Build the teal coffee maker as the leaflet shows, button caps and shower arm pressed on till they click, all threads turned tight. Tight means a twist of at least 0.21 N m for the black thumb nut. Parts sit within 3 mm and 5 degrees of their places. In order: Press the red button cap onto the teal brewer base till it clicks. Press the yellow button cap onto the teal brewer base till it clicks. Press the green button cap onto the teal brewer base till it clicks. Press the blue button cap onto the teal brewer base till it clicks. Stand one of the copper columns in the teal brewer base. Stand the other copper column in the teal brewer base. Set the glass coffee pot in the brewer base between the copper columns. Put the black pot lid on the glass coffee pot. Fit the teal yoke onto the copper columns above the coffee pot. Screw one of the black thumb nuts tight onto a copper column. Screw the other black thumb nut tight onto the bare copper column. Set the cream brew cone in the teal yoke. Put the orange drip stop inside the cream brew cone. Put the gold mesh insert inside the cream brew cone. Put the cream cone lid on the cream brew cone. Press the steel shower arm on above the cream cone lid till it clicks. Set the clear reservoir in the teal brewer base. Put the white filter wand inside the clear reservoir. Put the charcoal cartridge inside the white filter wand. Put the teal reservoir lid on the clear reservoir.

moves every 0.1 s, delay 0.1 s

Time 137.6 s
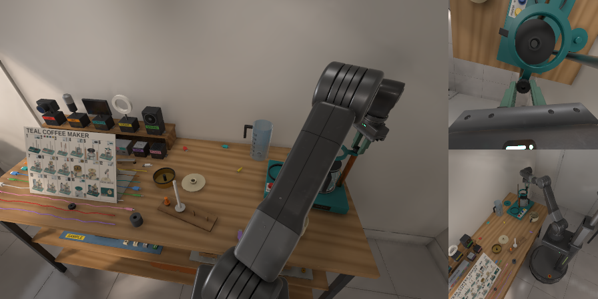C541 R625634405499600500490500600027e558547346

R498499499500554500500
R498499499499554500500
R498499499499554500500
R498499499500554500500
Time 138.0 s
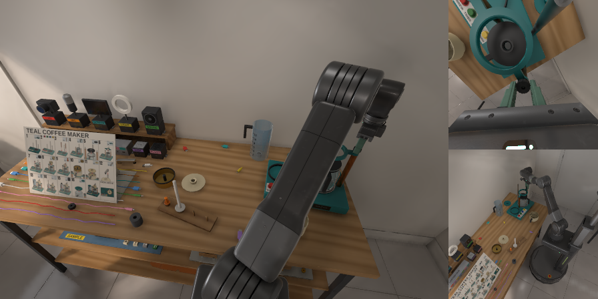C541 R624634405500600500574500568027e558547346

R498499499499553500500
R498499499499553500500
R498499499500554500500
R498499499500554501500
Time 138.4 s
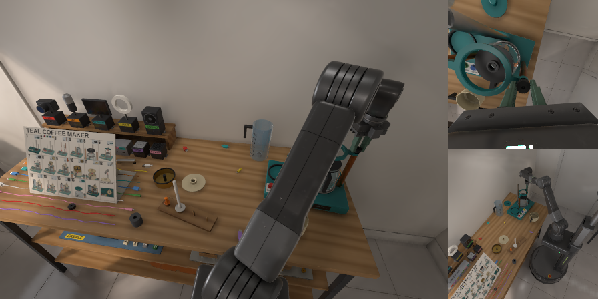C541 R624634405500600500600500503027e558547346

R498499499500554501500
R498499499500554500500
R498499499500553500500
R498499499500553501500
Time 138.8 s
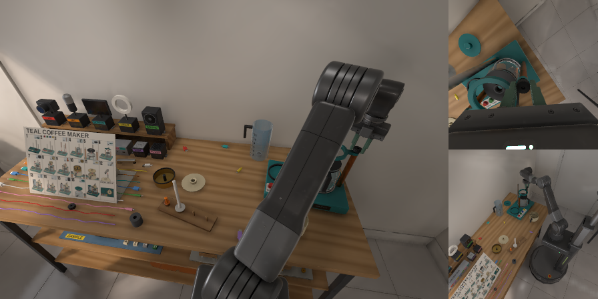C541 R624634405500600500569500428027e558547346

R498499499500554500500
R498499499500554500500
R498499499500554501500
R498499499500554501500
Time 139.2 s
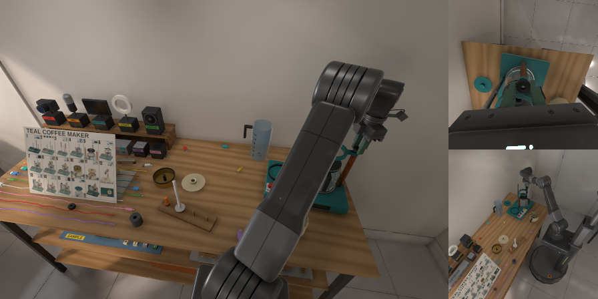C541 R624634405500600500495500400027e558547346

R498499499500553500500
R498499499499553500500
R498499499500554500500
R498499499500554500500
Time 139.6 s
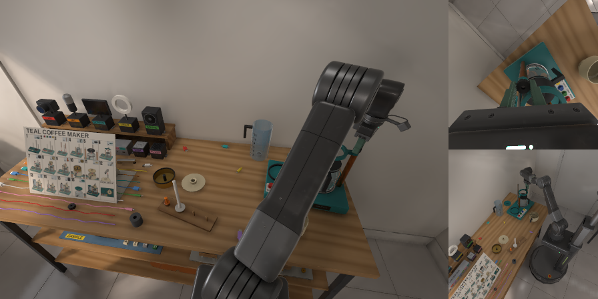C541 R625634405500600500424500436027e558547346

R498499499500554500500
R498499499500554501500
R498499499500550501510
R498499499500530500508
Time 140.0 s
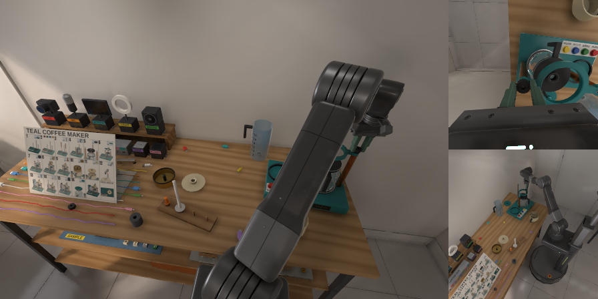C541 R624634405500600500401500513027e558547346

R498499499500510500500
hold
hold
hold
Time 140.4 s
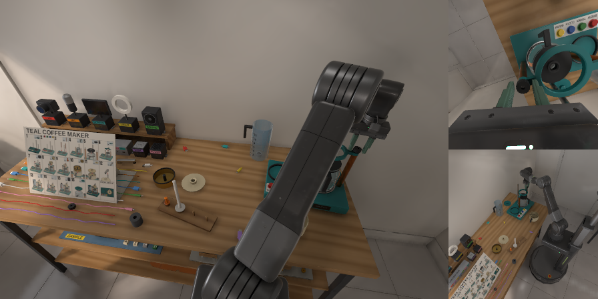C541 R624634405500600500408500539037e558547346

R500499499500496500500
R500499499500477500500
R499499499500457500500
R498499499500448500500
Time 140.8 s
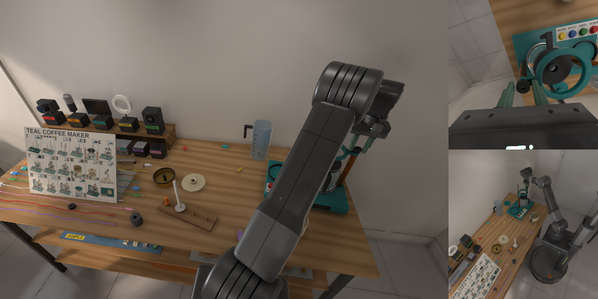C541 R625634405500600500403500525035e558547346

R498499499500447500500
R499499499500447500500
R499499499500446500500
R499499499500446500500
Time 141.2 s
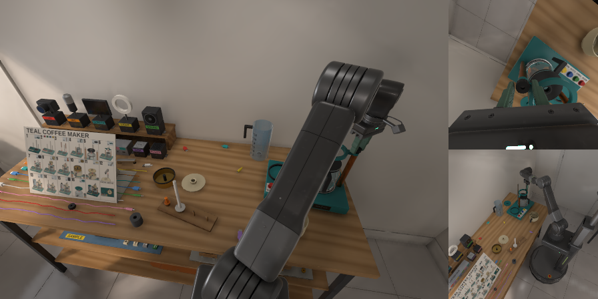C541 R624634405500600500415500447035e558547346

R499499499501446501500
R499499499501447501500
R499499499500447500500
R498498500500446499500
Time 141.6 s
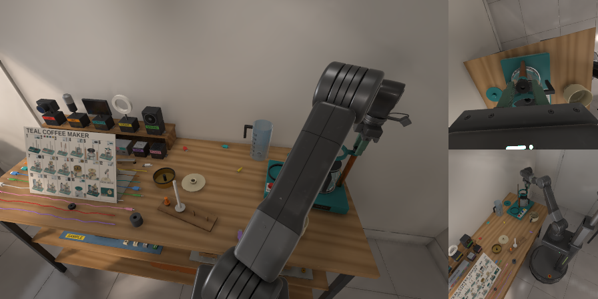C541 R625634405499600500481500402035e558547346

R498499500500446500500
R499499499500447500500
R500499499501447500500
R499498499501446500500
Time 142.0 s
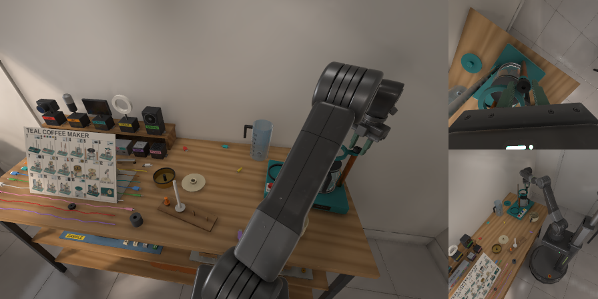C541 R624634405499600499559500419035e558548347

R498499498500446500500
R498499499500446500500
R499499499500447500500
R499499499500447500500
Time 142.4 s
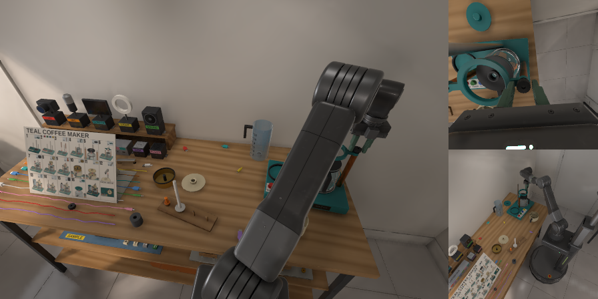C541 R624634405499600500599501489035e558547346

R499499499501446500500
R499499499501446500500
R499499499500447500500
R499499499500447500500
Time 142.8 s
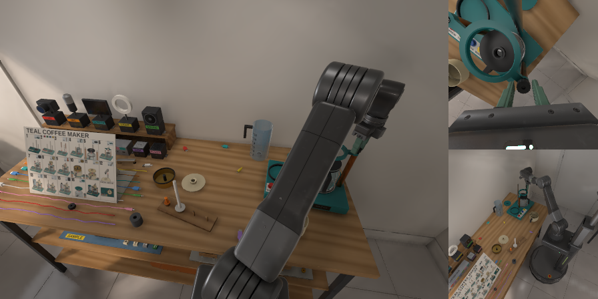C541 R624634405499600500576501565035e558547346

R499499500501446500500
R499498499501446500500
R498498499501447500500
R498499499501447500500
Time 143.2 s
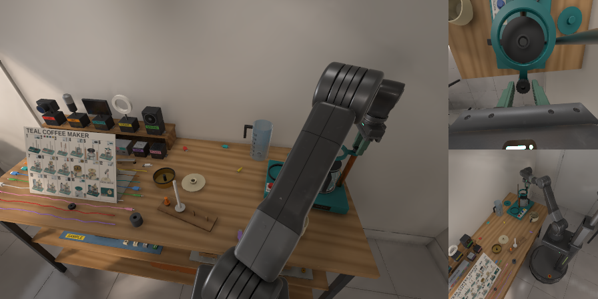C541 R625634405499600500504500600035e558548346

R499499499500450499500
R499499499500469499500
R499499499500489500500
R499499499
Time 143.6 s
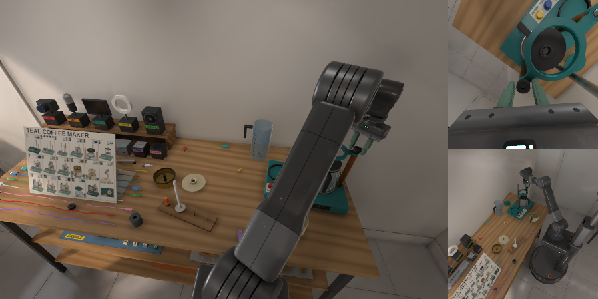C541 R624634405500600500441500581035e558547346

R499499499500500500465
hold
hold
hold
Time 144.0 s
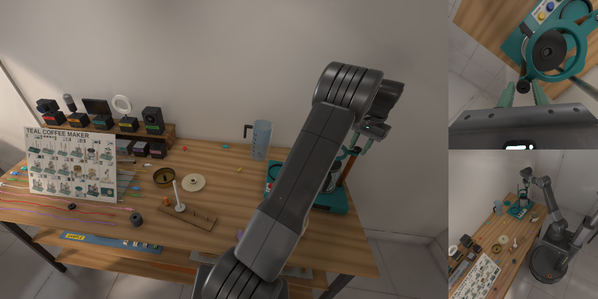C541 R624634405499600499439500580028e558547346

hold
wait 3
R499499499500523500500
R499499499500546500500
R499499499500553500500
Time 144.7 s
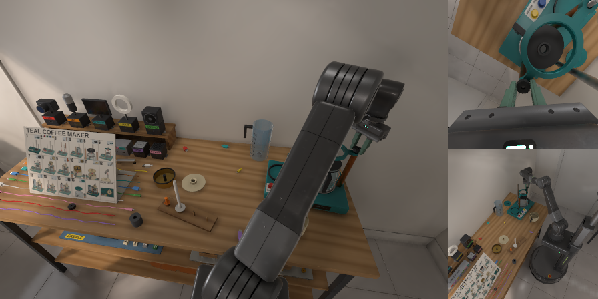C541 R624634405499600500460500592027e558547346

R499499499500554500500
R499499499500554500500
R499499499500554500500
R499499499499554500500
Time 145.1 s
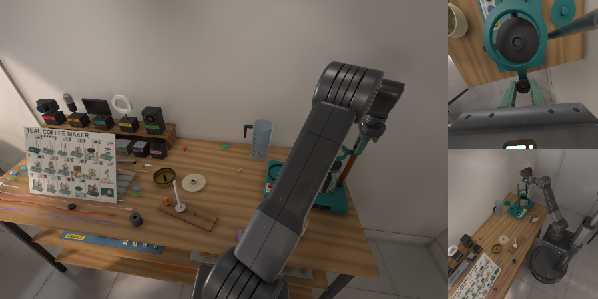C541 R625634405499600500540500591027e558547346

R499499499499553500500
R499499499499553500500
R499499498499554500500
R498499498499554500500
